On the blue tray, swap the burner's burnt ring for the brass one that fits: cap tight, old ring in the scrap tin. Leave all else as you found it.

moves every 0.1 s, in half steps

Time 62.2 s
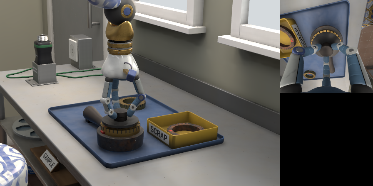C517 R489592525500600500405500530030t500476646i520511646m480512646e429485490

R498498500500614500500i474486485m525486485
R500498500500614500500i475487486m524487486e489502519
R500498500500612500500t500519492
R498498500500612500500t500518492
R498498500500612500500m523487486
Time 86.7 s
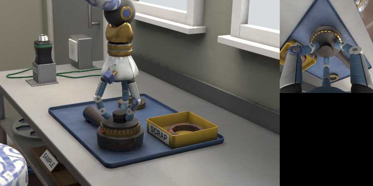C517 R489593525500600500422500562047t500469646i527516646m473516646e429486491

R500498498500390498500
R500498500500402498500e502498496
R500500500500420500500t500502500i498499500m502499500
R500500500500444500500t500504500i496498500m504498500
R500500498500464500500t500504500i496498500
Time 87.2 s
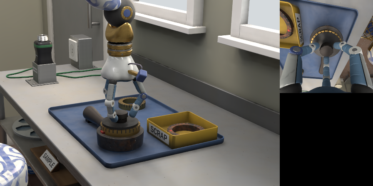C517 R489593525500600500401500487043t500471646i526515646m474515646e430486489

R498498500500482500500t500504500i496498500m504498500
R500500500t500504500i496497500m504498500
Rt500504500i496497500m504498500
Rt500499500i500499500m504498500
R500500500500504500500t500504499i494496498m505497498
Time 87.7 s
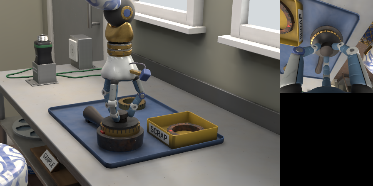C517 R489593525500600500402500479034t500475647i522513647m478513647e431486489

R500500500500522500500t500512495i485491493m514492493
R500500500500546500500t500515494i482490491m516490491
R500500500500572500500
R500500500500590500500t500513495
R500502500500598500500m514490493
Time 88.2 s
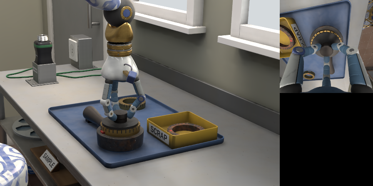C517 R489593525500600500404500527032t500476646i521512646m480512646e430486491

R500502500500600500500t500515494i481490490m517489491
R500502500502602502500t500517492i478489488m519487489
R500502500502602502500t500519492i476487487m521486488
R500502500500600500500
R500502500500600500500t500518492i477487487e489504519
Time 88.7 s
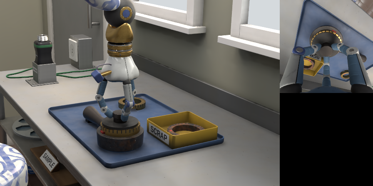C517 R489594525500600500456500590031t500476646i520512646m480512646e428486493

R498504500500600500500
R498504500500600502500
R498504500502602502500
R498504500500600500500
R498504500500600500500
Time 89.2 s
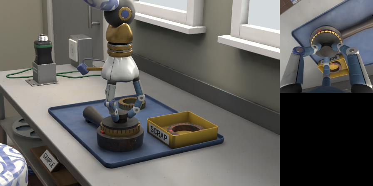C517 R489594525500600500553500585031t500477646i520512646m480512646e426487497

R500506500500602500500
R498506500502602500500e489506523
R498506500502600500500
R498506500500592502500
R498506502500584502500
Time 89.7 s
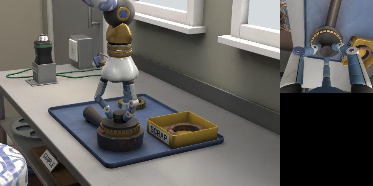C517 R489594525500600500599500510031t500477646i520512646m480512646e423488502

R498506502500572500500
R498508500500562500500
R500508502500554500500
R500506502500546500500
R500506502500542500500i474490487m518483488
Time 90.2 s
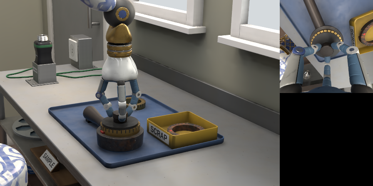C517 R489594525500600500590500456031t500477646i522509646m482515645e422489505

R500506502500538500500
R500506502500534500500i473493487m516480488
R500506502500532500500
R500506502500530500500i472495487m515478489e495508516
R500506502500528500500
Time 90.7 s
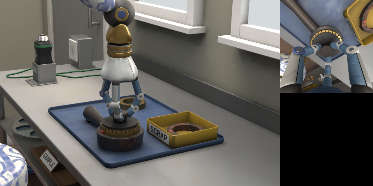C517 R489594525500600500573500431031t500477646i523507646m484516645e420490507

R500506502500528500500i471497487m514476488
R500506500500526500500i470498487m513475488
R500506500500526500500
R500506500500526502500i470500487m512473488
R500506500500522502500
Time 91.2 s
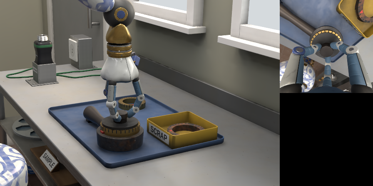C517 R489594525500600500556500417031t500477646i522507645m483516645e420490509

R500506500500520500500t501518492i470501487m512472488
R500506500500514500500
Rt501518492i469502487m512471487
hold
hold
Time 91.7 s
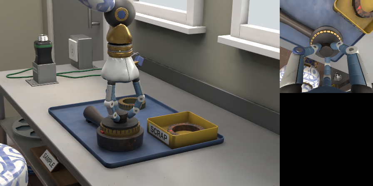C517 R489594525500600500549500413031t500477646i521508645m482515645e419491510

R498504500t500509497i484500495m508485495
Rt500501500i501499500m501501500
R498502500t500499500i502500500
R498500500t500499500m500501500
R500494500t500498500i501501500m499500500
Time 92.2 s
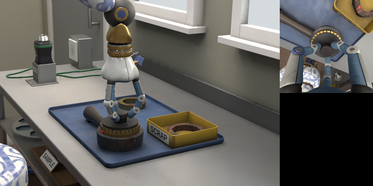C517 R489594525500600500548500412035t500475646i524509646m481517646e419491510

R500486498t500497500i501501500m498500500
R500466498t500491500i507507500m491502500
R500446500500500498500t500498500i501504500m496499500
R500432500505500492500t500494500i505506500m493501500
R498428498511500483500t500491500i508506500m490503500
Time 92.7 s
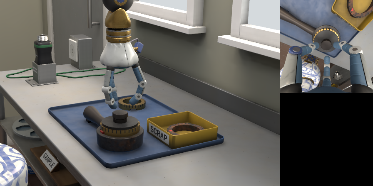C517 R489583525503600502548500412046t500469646i528514646m474517646e415487503

R496436496516500473500t500485500i513509500m486506500
R496448494520500467500t500483500i515510500m484508500
R496460494522500466500t500482500i516510500m483509500
R498462494526500462500
R500450498533500452500m493504500
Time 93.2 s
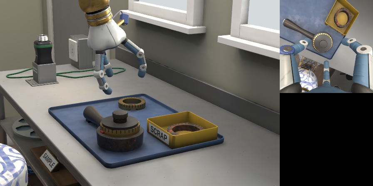C517 R488570524531593520548502412095t500444647i548527646m453528646e412479463

R498438500535500448500
R494450500525500458500
R498472500516500475500
hold
R500498500
